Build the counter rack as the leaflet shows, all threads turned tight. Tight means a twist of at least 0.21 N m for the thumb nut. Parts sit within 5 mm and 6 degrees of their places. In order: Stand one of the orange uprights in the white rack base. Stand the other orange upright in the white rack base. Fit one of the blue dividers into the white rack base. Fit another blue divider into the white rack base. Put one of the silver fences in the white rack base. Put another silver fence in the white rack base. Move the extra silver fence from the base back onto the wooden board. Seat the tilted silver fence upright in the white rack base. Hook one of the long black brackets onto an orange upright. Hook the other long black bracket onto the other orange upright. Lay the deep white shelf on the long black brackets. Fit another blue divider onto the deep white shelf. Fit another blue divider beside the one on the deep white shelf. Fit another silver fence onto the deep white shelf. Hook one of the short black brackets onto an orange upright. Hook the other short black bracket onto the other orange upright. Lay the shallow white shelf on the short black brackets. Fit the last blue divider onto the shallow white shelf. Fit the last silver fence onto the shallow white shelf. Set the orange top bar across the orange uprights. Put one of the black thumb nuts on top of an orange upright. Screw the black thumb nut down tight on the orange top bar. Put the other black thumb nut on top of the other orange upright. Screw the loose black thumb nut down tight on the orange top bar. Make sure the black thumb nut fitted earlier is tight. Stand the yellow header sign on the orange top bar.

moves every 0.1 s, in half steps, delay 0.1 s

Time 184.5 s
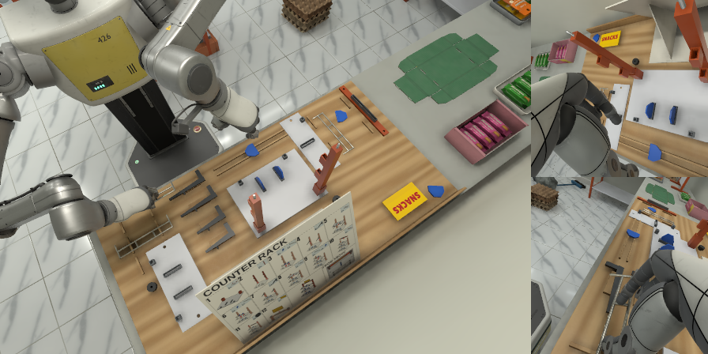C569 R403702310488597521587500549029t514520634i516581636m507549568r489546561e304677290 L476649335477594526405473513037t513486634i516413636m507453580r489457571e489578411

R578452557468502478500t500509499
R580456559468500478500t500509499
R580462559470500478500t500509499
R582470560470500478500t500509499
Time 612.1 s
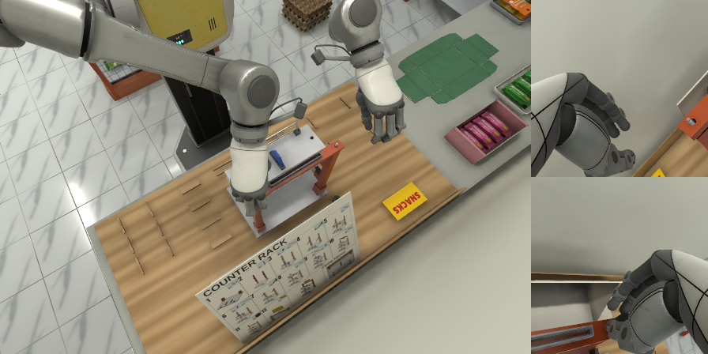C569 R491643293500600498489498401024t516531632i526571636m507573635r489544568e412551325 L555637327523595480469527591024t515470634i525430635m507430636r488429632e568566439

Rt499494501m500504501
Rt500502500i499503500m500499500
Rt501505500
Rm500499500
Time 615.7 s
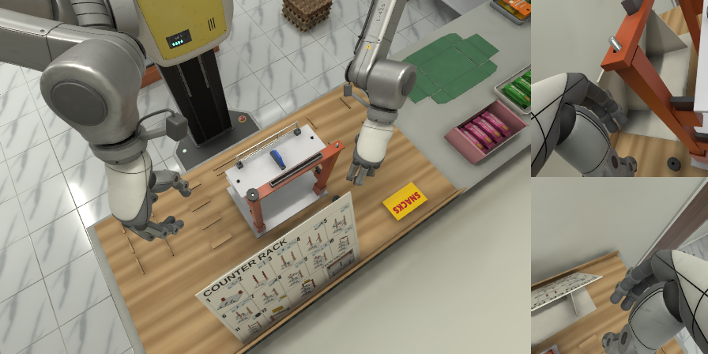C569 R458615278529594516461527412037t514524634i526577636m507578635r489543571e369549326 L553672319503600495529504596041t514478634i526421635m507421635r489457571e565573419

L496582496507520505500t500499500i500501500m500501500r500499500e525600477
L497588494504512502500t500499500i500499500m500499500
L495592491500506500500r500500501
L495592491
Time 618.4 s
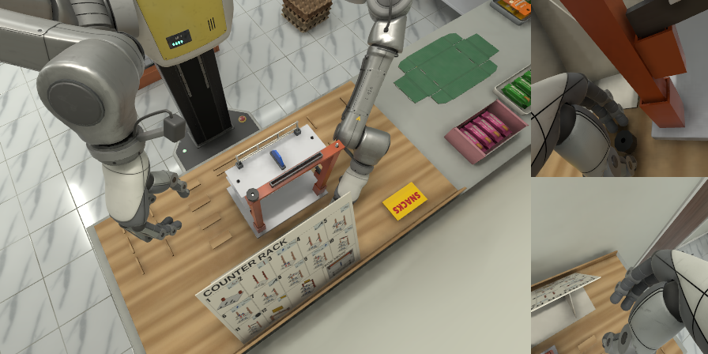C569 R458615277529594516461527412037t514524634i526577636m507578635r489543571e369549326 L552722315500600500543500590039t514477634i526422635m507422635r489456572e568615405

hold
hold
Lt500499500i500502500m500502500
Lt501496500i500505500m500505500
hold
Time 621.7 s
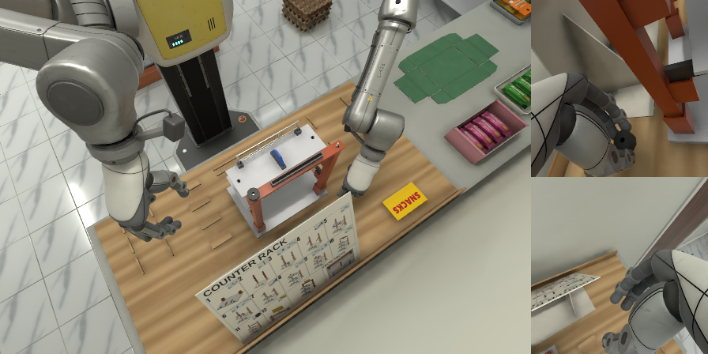C569 R458615278529594516461527412037t514524634i526577636m507578635r489543571e369549326 L555703318500600499542500591020t515469634i526433635m507433635r489454560e571604411

L505456507502478498500t501483495i498509497e479436490
L504470504500474498500t501483495e474442481
L495474509500472502500t501483495e508492519
L492468513500468502500t501483495e540540557
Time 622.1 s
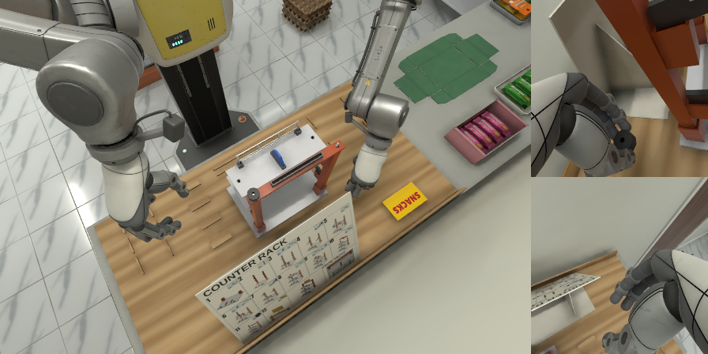C569 R458615277529594516461527412037t514524634i526577636m507578635r489543571e369549326 L557694319501600500527499596020t515469634i526433635m507433635r489454560e568589411

R503496506500500500500 L503464512500462502500t501483495
L507460509498460502500t501483495
R498498502 L501460506498462500500t501483495
L499462506500462500500t501483495
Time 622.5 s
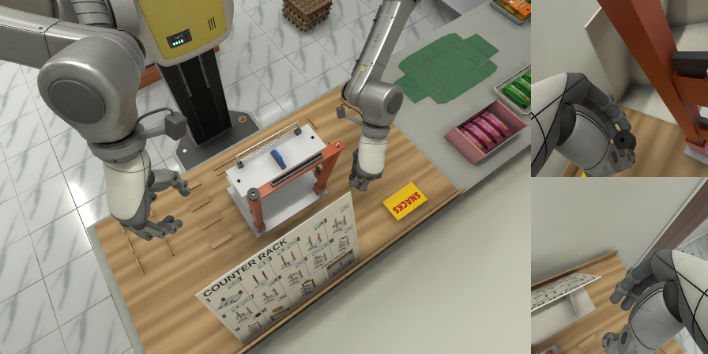C569 R458614278529594516461527412037t514524634i526577636m507578635r489543571e369549326 L557687320500600500503500600020t515469634i526433635m507433635r489454560e575595423

L500462504500462500500t501483495
L499460506500462500500t501483495
L499460508500462500500t501483495
L501462508500462500500t501483495
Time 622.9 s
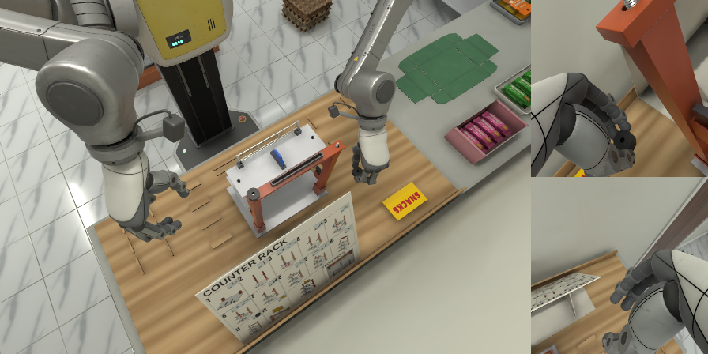C569 R458615277529594516461527412037t514524634i526577636m507578635r489543571e369549326 L558680321500600500476500597020t515469634i526433635m507433635r489454560e576595426

L501462506500462498500t501483495e490480485
L499462506500464498500t501483495e488476483
L499460506500462500500t501483495e486476480
L499462508500462500500t501483495
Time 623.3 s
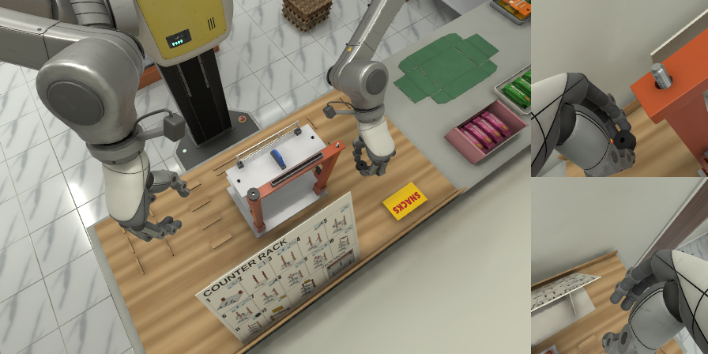C569 R458615278529594516461527412037t514524634i526577636m507578635r489543571e369549326 L558671322500600500446500584020t515469634i526433635m507433635r489454560e575591425

L499462506500462500500t501483495
L499462506502462500500t501483495
L499460506502462498500t501483495
L499460506502462498500t501483495
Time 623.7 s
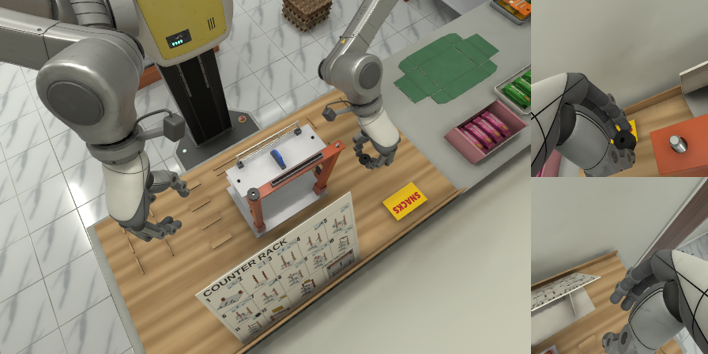C569 R458615278529594516461527412037t514524634i526577636m507578635r489543571e369549326 L558663324499600500425500566020t515469634i526433635m507433635r489454560e572586422

L499460506500462500500t501483495e479476473
L499462506500462500500t500483495e477472473
L497462506502464498500t500483495
L495460506502464498500t500483495m500507498
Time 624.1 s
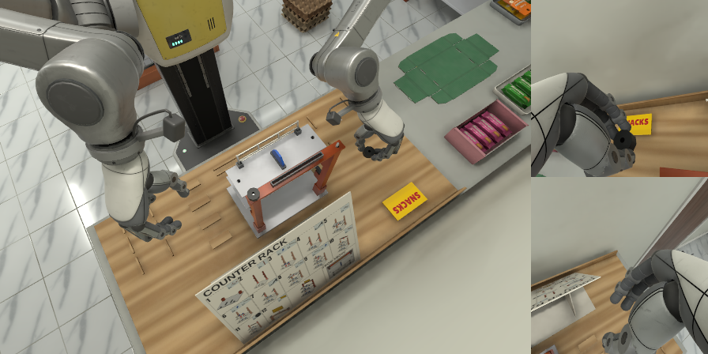C569 R458615277529594516461527412037t514524634i526577636m507578635r489543571e369549326 L558656324500600499411500545020t515469634i526433635m507433635r489454560e568580418

L495460506500462500500t500483495
L495462506500462500500t500483495
L497462506502462500500t500483495e469476470
L495460506502462500500t500483495e463468468
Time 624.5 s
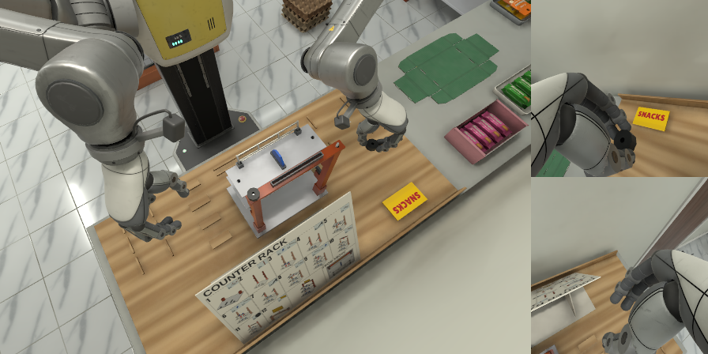C569 R458615277529594516461527412037t514524634i526577636m507578635r489543571e369549326 L558647325500600500401500516020t515469634i526433635m507433636r489454560e564576413

L493460505500462498500t500483495e465472470
L491462505500462498500t500483495e467480468
L492462503500462500500t500483495
L490460503500462500500t500483495
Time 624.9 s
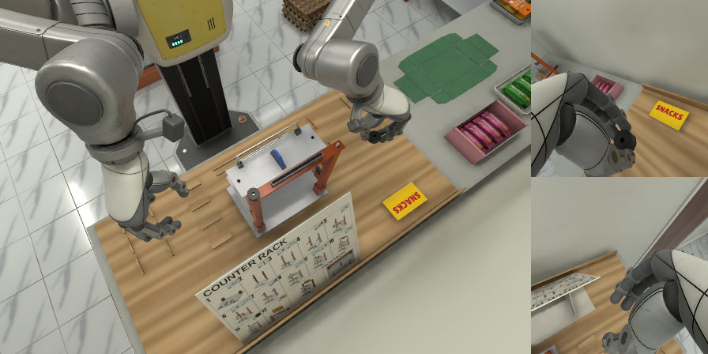C569 R458615277529594516461527412037t514524634i526577636m507578635r489543571e369549326 L556639326500600500401500487020t515469634i526433635m507433636r489454560e557569408

L488464503500462500500t500483495
L486464502502462500500t500483495e453474467
L482466502502464500500t500483495e438458465
L478466501500462498500t500483495e429456466
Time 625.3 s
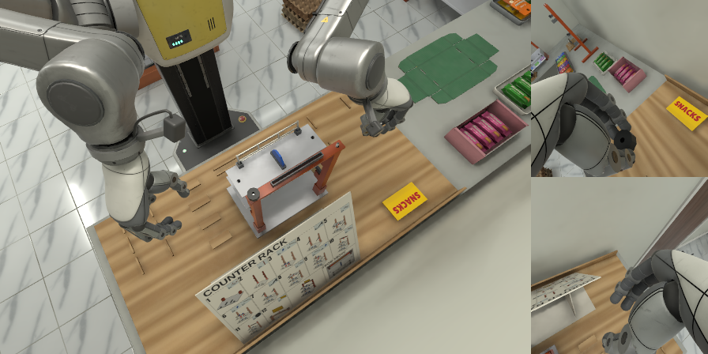C569 R458615277529594516461527412037t514524634i526577636m507578635r489543571e369549326 L554632326500600500408500460020t515469634i526433635m507433636r489454560e550565403

L474470499500462498500t500483495e428464462
L470476497500462498500t500483495e424472459
L468482496500462500500t500483495m499507497e426480457
L466486496500462500500t500483495e434494458
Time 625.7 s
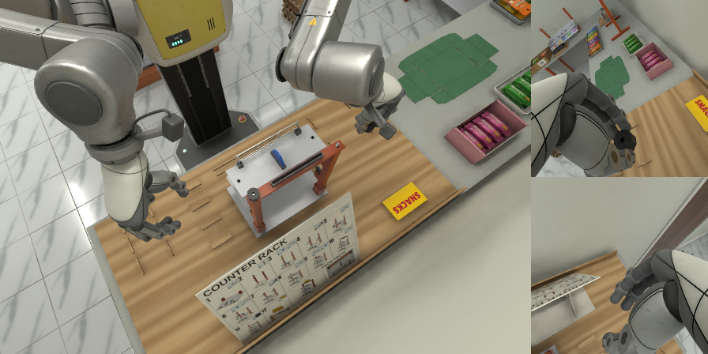C569 R458615277529594516461527412037t514524634i526577636m507578635r489543571e369549326 L548626325501600500423501436020t515469634i526433635m507433636r489454560e535556396

L466492496500464500500t500483495e440504459
L466500498500464500500t500483495e450514460
L472508499500466500500t500483495
L478514501500472500500t500483495
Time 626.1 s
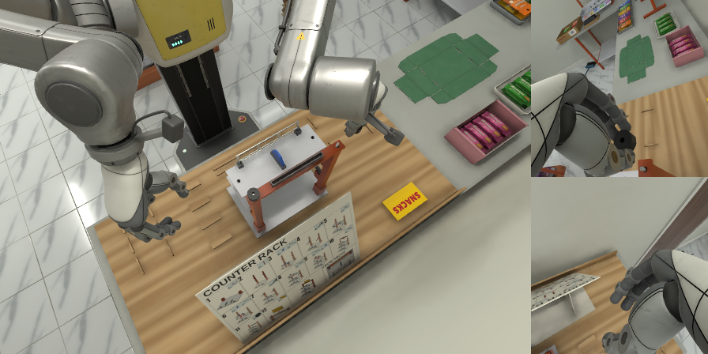C569 R457615277529594516461527412037t514524634i526577636m507578635r489543571e369549326 L541625324501600500443501418020t515469634i526433635m506433635r489454560e522554389

L484528502500482500500t500483495
L485544504500490500500t500483495
L487546507t500483495
L491538505t500483495
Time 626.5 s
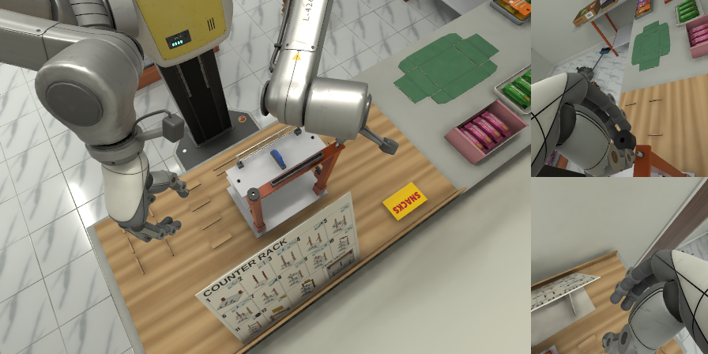C569 R458615277529594516461527412037t514524634i526577636m507578635r489543571e369549326 L537631323501600500453501412020t515469634i526433635m506433635r489454560e520558386

L495522506t500483495
Lt500483495
Lt500483495
Lt500483495
Lt500483495
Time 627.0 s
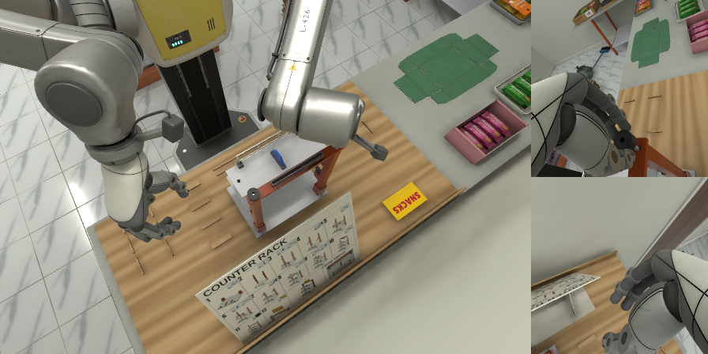C569 R458615277529594516461527412037t514524634i526577636m507578635r489543571e369549326 L536637324501600500454501411020t515469634i526433635m506433635r489454560e521559385

Lt500483495
L502500502t500483495
Lt499483495
L502500504t499483495
Lt499483495
Lt499483495
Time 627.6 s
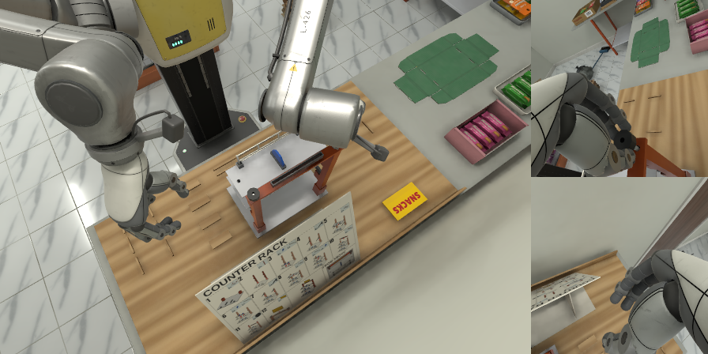C569 R458615277529594516461527412037t514524634i526577636m507578635r489543571e369549326 L536637324501600500453501411020t515469634i526433635m506433635r489454560e521560385

Lt499483495
Lt499483495
L502504504500500502500t499483495
L502508504t499483495
L502510502t499483495m500507497
L500510502t499483495
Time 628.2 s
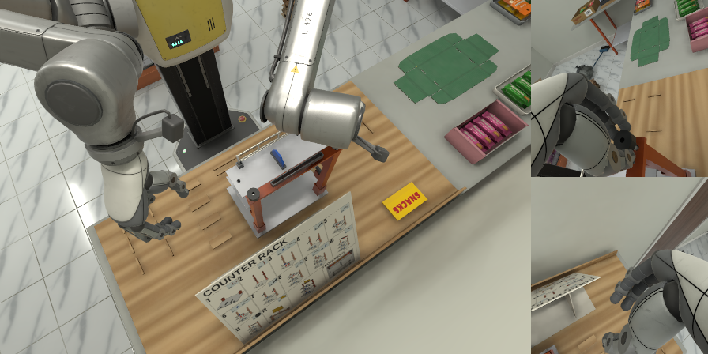C569 R458615277529594516461527412037t514524634i526577636m507578635r489543571e369549326 L536638324500600500454500411020t515469634i526433635m506433635r489454560e522560384

L500510504t499483495
L500508504t499483495
L500498504t499483495
Lt499483496
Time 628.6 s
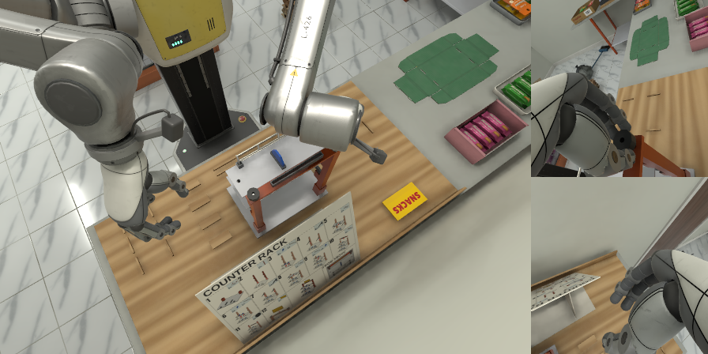C569 R457614278529594516461527412037t514524634i526577636m507578635r489543571e369549326 L536640324501600500453500411020t515469634i526433635m507434635r489454560e522561384

Lt499483495
Lt499483495
Lt499483495
Lt499483495
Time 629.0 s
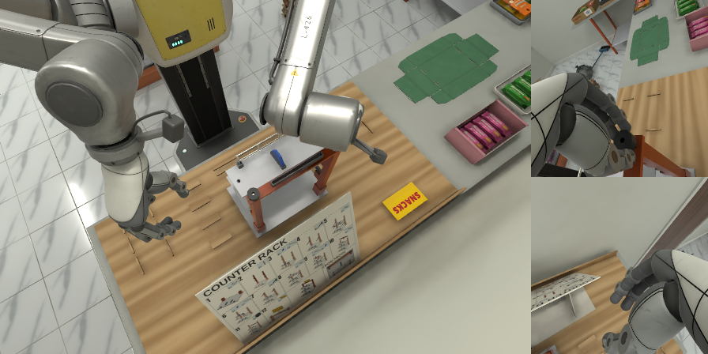C569 R458615277529594516461527412037t514524634i526577636m507578635r489543571e369549326 L536640323500600500453500411020t515469634i526433635m507433635r489454560e522561384

Lt499483495
Lt499483495
L502498504t499483495
L502490504t499483495
L502482504t499483495
Lt499483495
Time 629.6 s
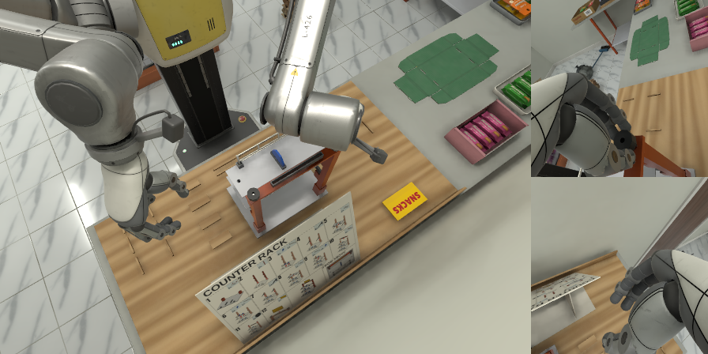C569 R458615277529594516461527412037t514524634i526577636m507578635r489543571e369549326 L536639324500600500453500411020t515469634i526433635m507433635r489454560e522561384

L500494504t499483495
Lt499483495
Lt499483495
L502500504500500502500t499483495
L502504504t498483495
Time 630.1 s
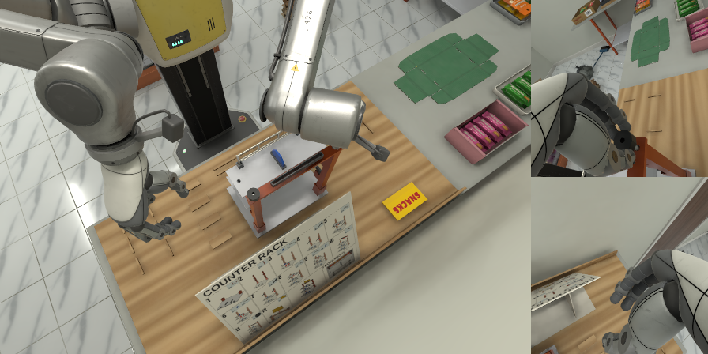C569 R458615277529594516461527412037t514524634i526577636m507578635r489543571e369549326 L536637324500600500453500411020t515469634i526433635m507433635r489454560e522560385

L501508506t498483495
L501510506498498500500t498483495
L502510504t498483495m500506498
L500508504t498483495
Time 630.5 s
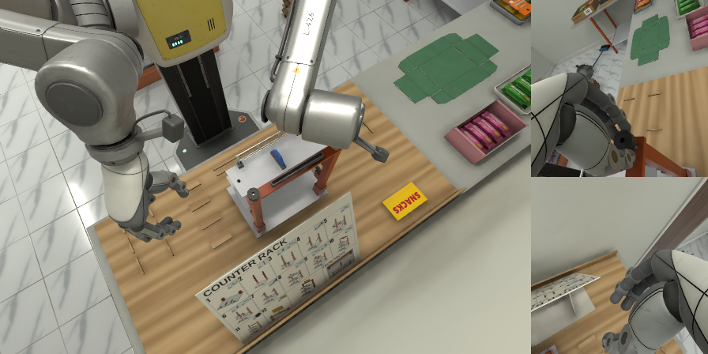C569 R458615277529594516461527412037t514524634i526577636m507578635r489543571e369549326 L536639324500600500454500411020t515469634i526433635m507433635r489454560e522561385

L500508504t498483495
L502510504t498483495
L502510504t498483495
Lt498483495
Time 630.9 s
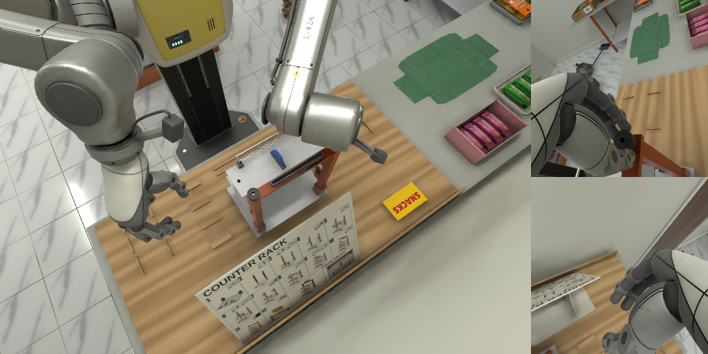C569 R458615277529594516461527412037t514524634i526577636m507578635r489543571e369549326 L536641324500600500454499411020t515469634i526433635m507433635r489454560e523561384

Lt498483495
L500498504t498483495
Lt498483495
Lt498483495
Lt498483495
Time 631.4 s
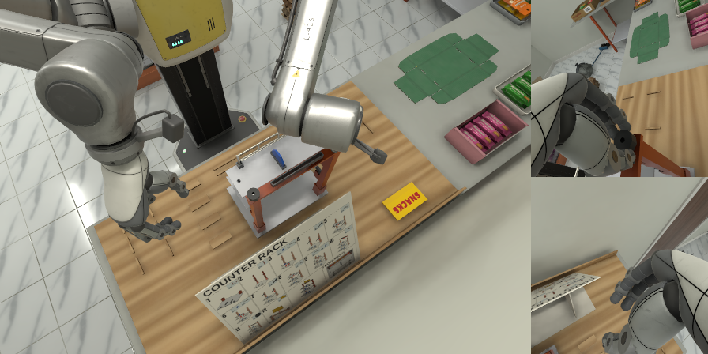C569 R458615277529594516461527412037t514524634i526577636m507578635r489543571e369549326 L536642324500600500454499411020t515469634i526433635m507433635r489454560e523561384

Lt498483495i499508498
Lt498483495
L500500504500510500500t498484496
L500500504500530500500t498485496
L502500504500556500500t498486496i498508498m500506498
L502500504500582500500t498487496m500505498
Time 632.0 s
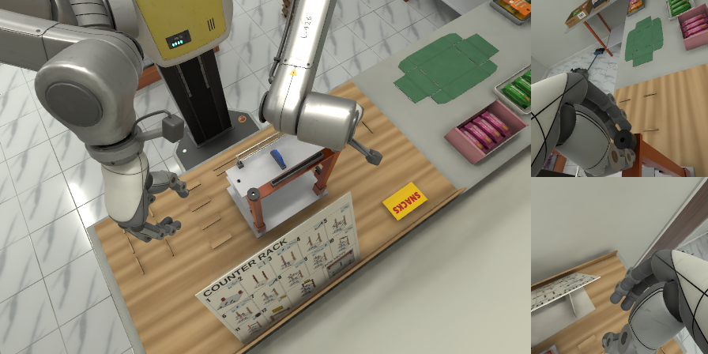C569 R458615277529594516461527412037t514524634i526577636m507578635r489543571e369549326 L536642324500600500449500414020t515469634i526433636m507433635r489454560e523560385

L502500504498600500500t498487496i499507498e529464548
L500500504498606500500t498487496
L500498504498606500500t498487496
L500500502500606500500t498487496e561484567
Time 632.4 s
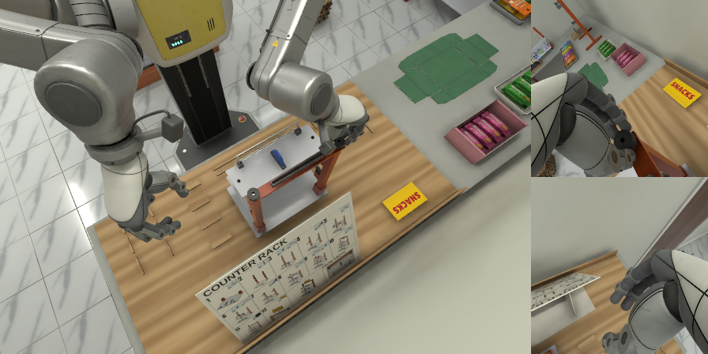C569 R457615277529594516461527412037t514524634i526577636m507578635r489543571e369549326 L537642324500600500406500467020t515469634i526433636m507433635r489454560e529553395

L500500502500606500500t498487497
L500498504498606502500t498487497
L500500504498608502500t498487497e583518580
L499500506498608502500t498487496
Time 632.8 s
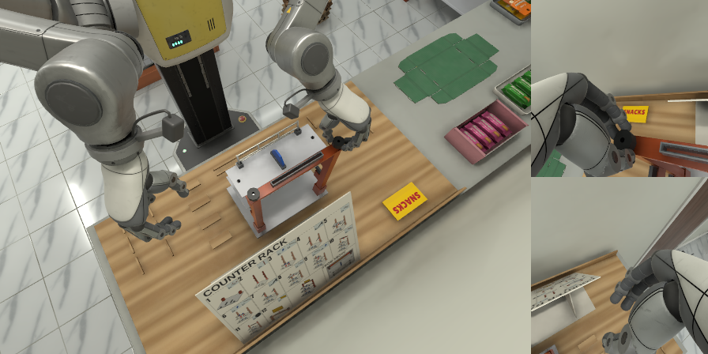C569 R458615277529594516461527412037t514524634i526577636m507578635r489543571e369549326 L537642324500600501409500541020t515469634i526433636m507433635r489454560e543551410

L499500506498606502500t498487496
L500500504498606502500t498488497e559534563
L500500504498600502500t498488497
L499500506498586502500t498488497
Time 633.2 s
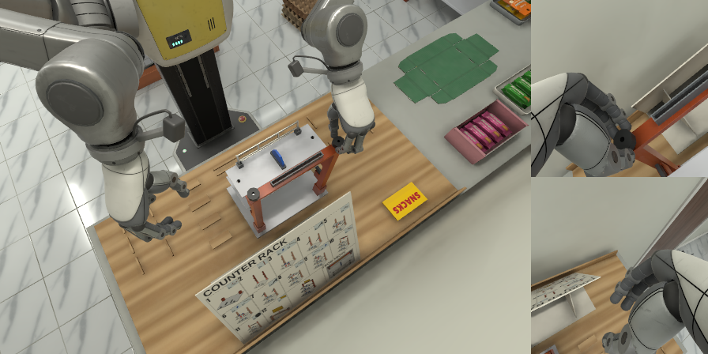C569 R458615277529594516461527412037t514524634i526577636m507578635r489543571e369549326 L536642324500600500455500589020t515468634i526432636m507432635r489454560e557556426

L500500504500576500500t498489497e519520510
L500500502500572500500t498489497e536552502
L500500504500572500500t498489497e557592498
L500500504500574502500t498488497e562618489
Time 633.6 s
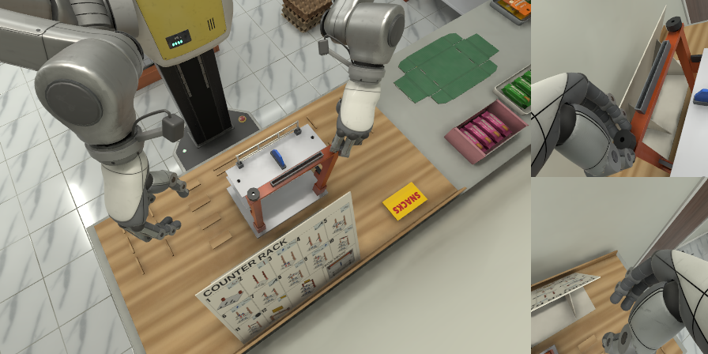C569 R458615277529594516461527412037t514524634i526577636m507578635r489543571e369549326 L536642324501600500515500599020t515468634i526432636m507432635r489454560e563562430

L502500504500582502500t498488497
L499500506500596500500t498488497
L498500504500604500500t498488497
L498500504500606500500t498488497
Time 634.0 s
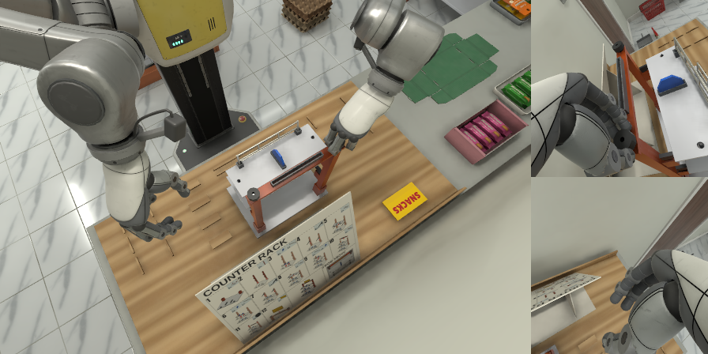C569 R458615278529594516461527412037t514524634i526577636m507578635r489543571e369549326 L537642324500600499573500568020t515469634i526432636m507432635r489454560e572583425

L498500504500606500500t498488497
L498500504500606498500t498488497e448534391
L498500504502606498500t498488497e432516390
L498498504502604496500t498488496e425506397
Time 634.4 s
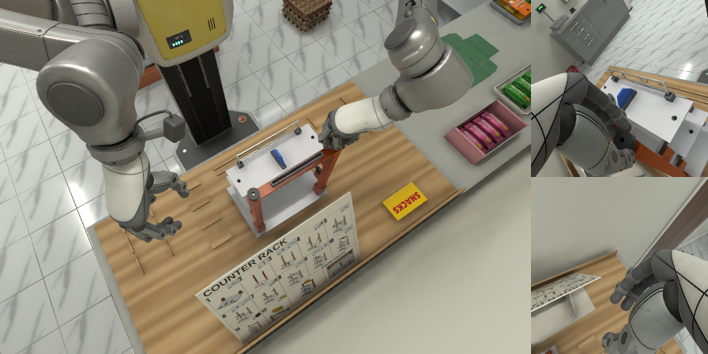C569 R458615277529594516461527412037t514524634i526577636m507578635r489543571e369549326 L537642324499600498600501497020t515469634i526433636m507433635r489454560e567594407

L498498504500590496500t498487496
L500498504500570496500t498487496
L500498504500544496500t499486496m499504498e461500457
L500498502t499486496
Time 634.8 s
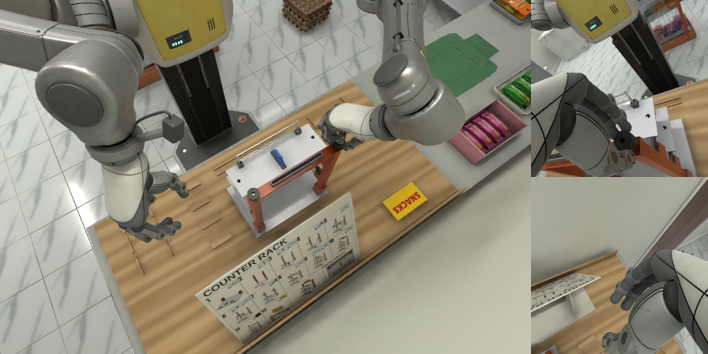C569 R458615277529594516461527412037t514524634i526577636m507578635r489543571e369549326 L536642324498600499578501437021t515470634i526433635m507434635r489454560e555596392

L500498502500504496500t499487496
Lt499487497
Lt499487497i499506498m500504499
L500498504500500498500t499494499i499503499m500502499
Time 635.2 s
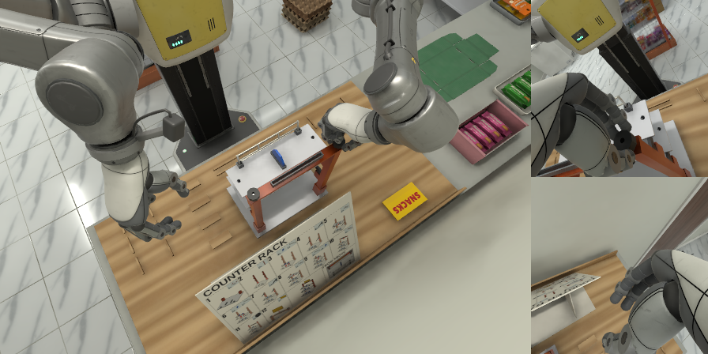C569 R458615278529594516461527412037t514524634i526577636m507578635r489543571e369549326 L536642324499600499572501430020t515470634i526433635m507433635r489454560e553595389

L500498504500504500500t500500499i500501500m500500499
L500498504500490500500t500501500i500499500m500499500e496494496
L500498504500468500500
L502498504500440498500t500501500i500499500m500499500
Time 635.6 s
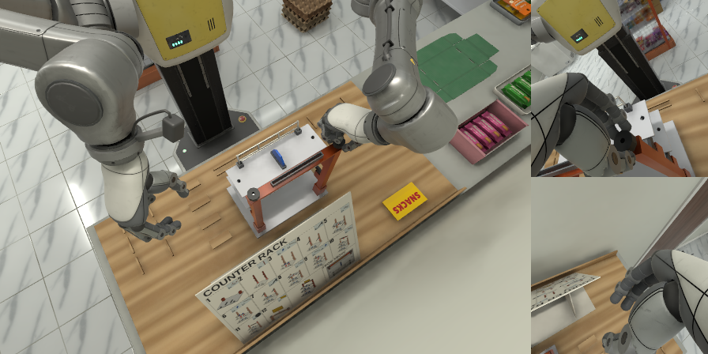C569 R458615277529594516461527412037t514524634i526577636m507578635r489543571e369549326 L536642324499600500571501430022t515471634i526432636m507433635r489454560e553594390

L502500504498416500500i500498500m500498500
L502498504498400500500t499503500i500496500m500496500e558484577
L501496506498396502500i500496500m500496500
L502496504498396502500t500502500i500495500m500495500r500502504e548470592
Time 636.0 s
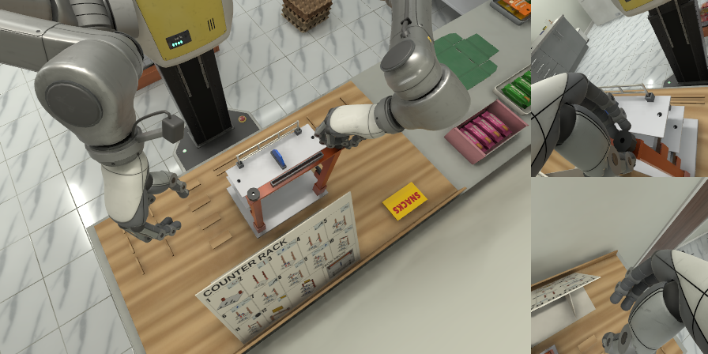C569 R458615277529594516461527412037t514524634i526577636m507578635r489543571e369549326 L536642324501600500598499481027t515473634i526430636m507430635r489454560e562592402

L500498504498396502500t500499500r500501506
L500498502498396502500r500501506e522450585
L500498502498396502500r500501506
L498496504498402502500r500501505e489424557
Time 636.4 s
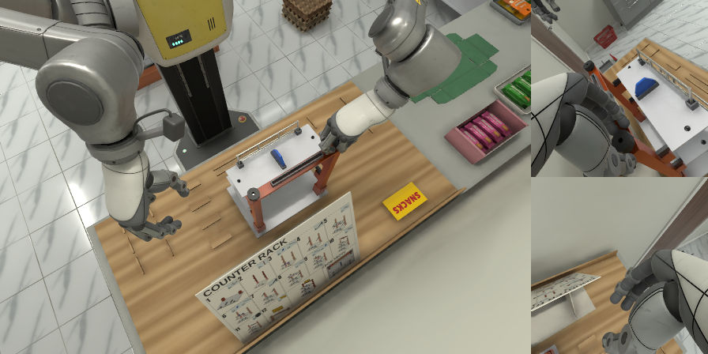C569 R458615278529594516461527412037t514524634i526577636m507578635r489543571e369549326 L537642324501600501585499553033t515474634i526425636m507425635r489455566e570583421

L498496504496410502500i499500500
L498496502496418500500e458412517
L498498504498424500500
L496498504498426500500e484476500
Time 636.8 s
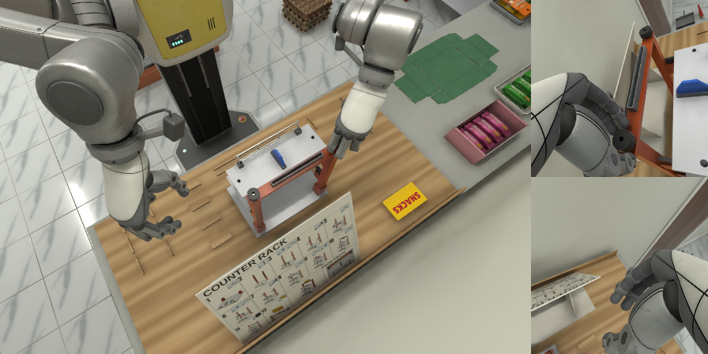C569 R458614278529594516461527412037t514524634i526577636m507578635r489543571e369549326 L537642324500600501540500592032t515473634i526425636m507425635r489456571e565566430

L496498504498422500500e511520493
L500500502498412500500
L500498500498402500500
L498498500500398500500e455476434
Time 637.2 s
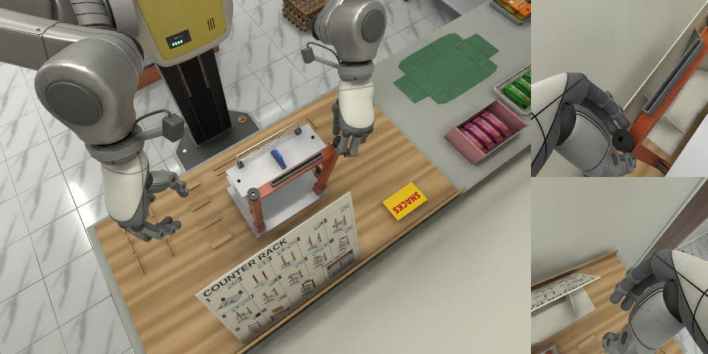C569 R458614278529594516461527412037t514524634i526577636m507578635r489543571e369549326 L537642324499600500475499597032t515473634i525425636m507425635r489456571e564564428

L496496502500398498500
L496496502500398498500
L498498502502396498500e426478411
L500498502502396498500
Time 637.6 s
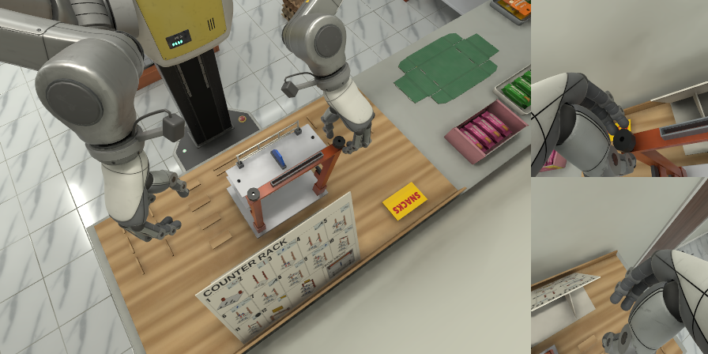C569 R458615277529594516461527412037t514524634i526577636m507578635r489543571e369549326 L537642324499600499416499554032t515473634i525425636m507425635r489456571e554559415

L498498502502398498500e423498415
L498500504502396500500e421504420
L498498504504396500500
L498496504504396500500e438524428
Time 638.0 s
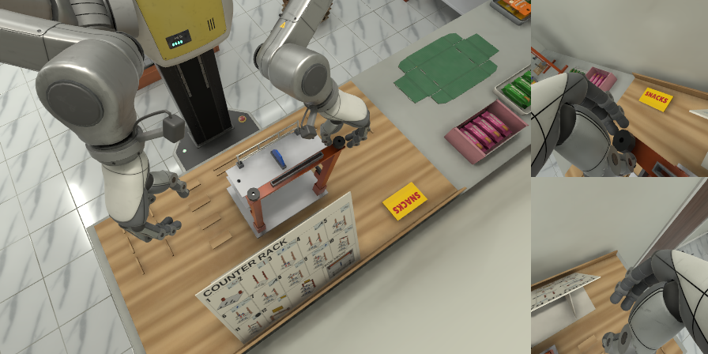C569 R458615277529594516461527412037t514524634i526577636m507578635r489543571e369549326 L537642324499600498402499481032t515473634i525425636m507425635r489456571e538557399

L498500504502404500500e437522436
L498500504502422500500e445520449
L500498504502442500500
L500498504502460500500
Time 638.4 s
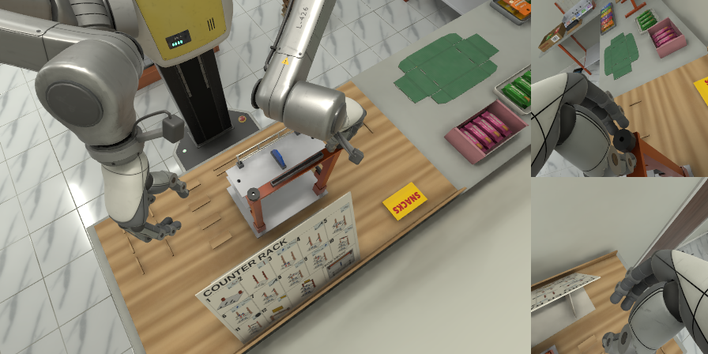C569 R458615277529594516461527412037t514524634i526577636m507578635r489543571e369549326 L536642324500600499436499423032t515473634i525425636m507425635r489456571e526560387

L502500504500474500500
L500500504500486500500
hold
hold
